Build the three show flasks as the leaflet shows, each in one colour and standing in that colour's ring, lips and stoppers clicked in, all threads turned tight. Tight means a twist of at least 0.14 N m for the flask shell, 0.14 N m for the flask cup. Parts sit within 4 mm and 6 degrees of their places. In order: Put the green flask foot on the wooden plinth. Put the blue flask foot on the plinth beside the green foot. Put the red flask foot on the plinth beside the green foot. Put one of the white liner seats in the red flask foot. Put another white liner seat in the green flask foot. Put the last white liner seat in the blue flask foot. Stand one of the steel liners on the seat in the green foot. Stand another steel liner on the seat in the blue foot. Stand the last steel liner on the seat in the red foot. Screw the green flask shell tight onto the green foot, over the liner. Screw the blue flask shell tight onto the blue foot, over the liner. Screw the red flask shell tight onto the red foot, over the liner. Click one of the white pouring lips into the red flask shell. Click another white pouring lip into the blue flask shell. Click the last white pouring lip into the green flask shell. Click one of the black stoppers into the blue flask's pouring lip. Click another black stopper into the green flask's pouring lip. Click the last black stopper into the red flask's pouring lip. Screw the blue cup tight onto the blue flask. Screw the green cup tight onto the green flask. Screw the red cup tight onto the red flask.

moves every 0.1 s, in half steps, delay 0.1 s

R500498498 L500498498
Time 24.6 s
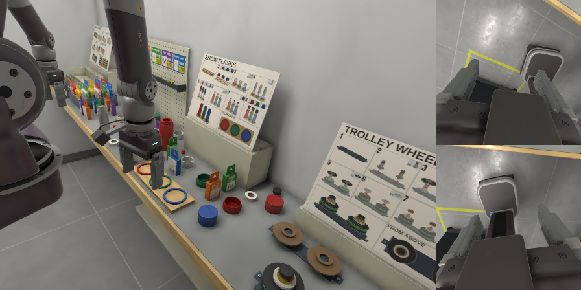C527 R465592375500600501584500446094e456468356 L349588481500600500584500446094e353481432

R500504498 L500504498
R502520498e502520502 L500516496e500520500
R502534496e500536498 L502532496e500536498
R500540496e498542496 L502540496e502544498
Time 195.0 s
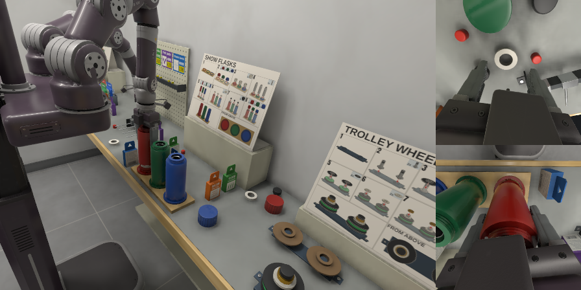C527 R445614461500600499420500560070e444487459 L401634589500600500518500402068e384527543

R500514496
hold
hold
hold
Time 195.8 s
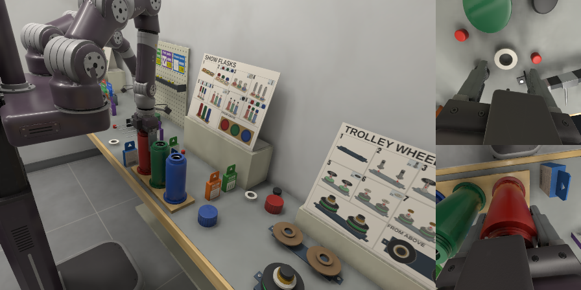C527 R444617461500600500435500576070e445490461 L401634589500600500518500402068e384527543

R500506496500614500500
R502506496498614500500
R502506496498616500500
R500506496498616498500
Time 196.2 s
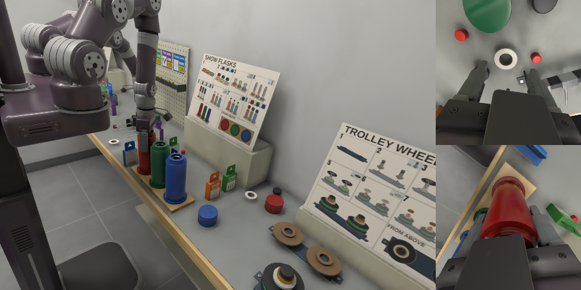C527 R444617461500600501511499599070e445490461 L401633589500600500518500402068e384527543

R500506496498614498500
R502506494500614500500
R502506494500614500500
R500506496498614498500
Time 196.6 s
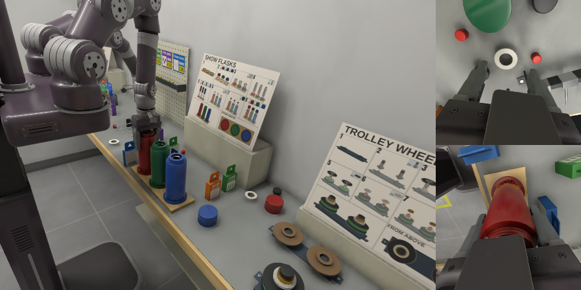C527 R444617461500600501581500559070e445490460 L401633589500600500518500402068e384527543

R500506496498614498500
R502506496500614500500
R502506496500614500500
R500506496498614498500
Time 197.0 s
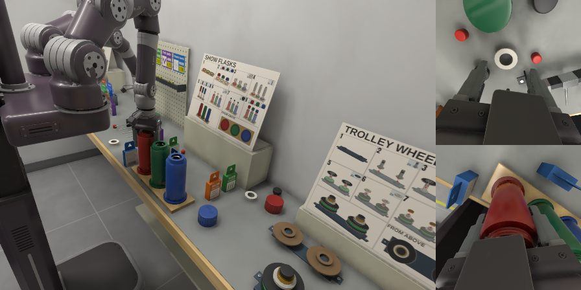C527 R444617461500600501598501481070e445490460 L400633589500600500518500402068e384527543

R500506496498616498500
R502506494498616498500
R502506494498614498500
R500506494498614498500
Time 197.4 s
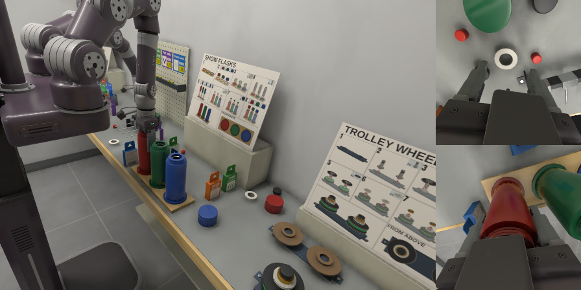C527 R444618461500600501552501415070e445491460 L401633589500600500518500402068e384527543

R500506494498614498500
R500506494498614498500
R500508494498614498500
R500508494498616498500
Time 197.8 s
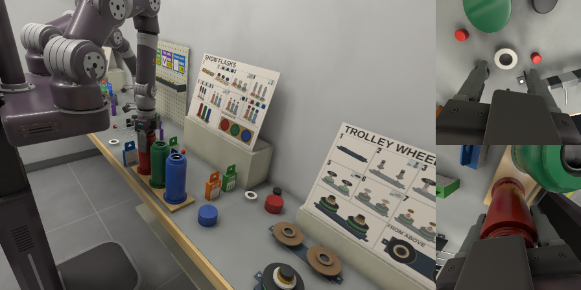C527 R444618461500600501473501404070e444491459 L401633589500600500518500402068e384527543

R500506494498614498500
R500506494498614500500
R500506494498614500500
R500506494498614498500
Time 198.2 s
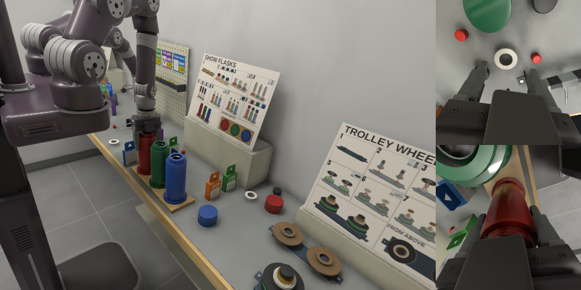C527 R444618461500600501411500454070e444491458 L401633589500600500518500402068e384527543

R500508496498590498500
R500506496498546500500
R500506494498514500500
hold
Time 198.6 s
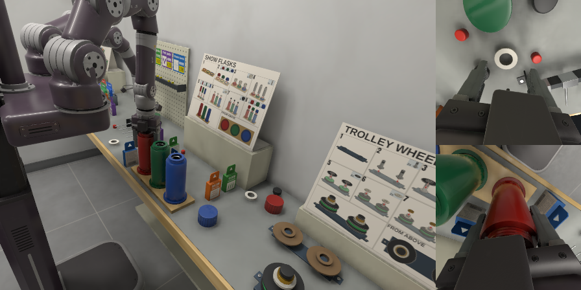C527 R444618461500600501401500513070e444491458 L400633589500600500518500402068e384527543

hold
hold
R500498496500500500515
R500498496498492500500
